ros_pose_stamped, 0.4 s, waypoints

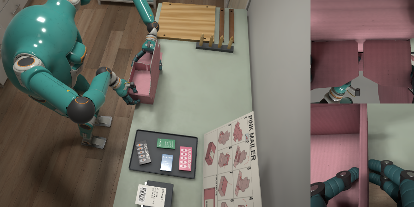R 461 -119 33, 56 6 -83, 4 -100 -4, 10, tips 0 -11 141, 12 16 145, -12 15 145. L 478 82 47, -1 -93 -37, 100 -4 6, 126, tips 0 77 143, 12 -80 142, -12 -79 142. Base. Camera 692 -752 1095, -11 50 -86, 99 16 -3
right_pose: {position: {x: 0.4606, y: -0.1187, z: 0.0333}, orientation: {x: -0.956, y: -0.014, z: -0.293, w: 0.025}}
right_gripper: {position: 0.0099}
right_thumb: {thumb_x: 0.0000, thumb_y: -0.0114, thumb_z: 0.1415}
right_index: {index_x: 0.0115, index_y: 0.0158, index_z: 0.1448}
right_middle: {middle_x: -0.0115, middle_y: 0.0155, middle_z: 0.1448}
left_pose: {position: {x: 0.4779, y: 0.0822, z: 0.0466}, orientation: {x: 0.609, y: 0.562, z: -0.384, w: 0.407}}
left_gripper: {position: 0.1261}
left_thumb: {thumb_x: 0.0000, thumb_y: 0.0773, thumb_z: 0.1432}
left_index: {index_x: 0.0115, index_y: -0.0803, index_z: 0.1425}
left_middle: {middle_x: -0.0115, middle_y: -0.0792, middle_z: 0.1424}
base: {forward: 0.0000, left: 0.0000, turn_left: 0.000}

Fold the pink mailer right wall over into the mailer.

right_pose: {position: {x: 0.4605, y: -0.1212, z: 0.0365}, orientation: {x: -0.956, y: -0.007, z: -0.293, w: 0.025}}
right_gripper: {position: 0.0000}
right_thumb: {thumb_x: 0.0000, thumb_y: 0.0066, thumb_z: 0.1341}
right_index: {index_x: 0.0115, index_y: -0.0037, index_z: 0.1374}
right_middle: {middle_x: -0.0115, middle_y: -0.0052, middle_z: 0.1363}
left_pose: {position: {x: 0.4772, y: 0.0811, z: 0.0457}, orientation: {x: 0.608, y: 0.566, z: -0.379, w: 0.407}}
left_gripper: {position: 0.1246}
left_thumb: {thumb_x: 0.0000, thumb_y: 0.0544, thumb_z: 0.1499}
left_index: {index_x: 0.0115, index_y: -0.0553, index_z: 0.1495}
left_middle: {middle_x: -0.0115, middle_y: -0.0592, middle_z: 0.1484}
base: {forward: -0.0002, left: -0.0005, turn_left: -0.001}
